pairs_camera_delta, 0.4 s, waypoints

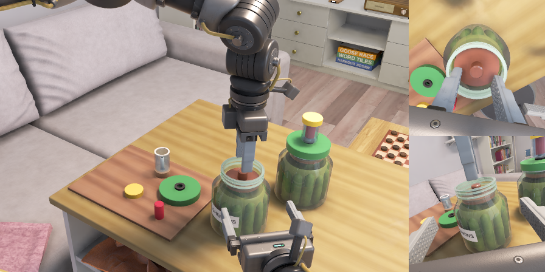R 96 136 827, -18 -52 83, 98 -8 17, 110. L 77 43 898, -2 85 53, 14 53 -84, 40. Camera 1429, 2 -85 -53

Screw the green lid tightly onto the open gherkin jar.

R: position x=+0 y=+0 z=+0 | L: position x=-4 y=-30 z=-14 grip=+40
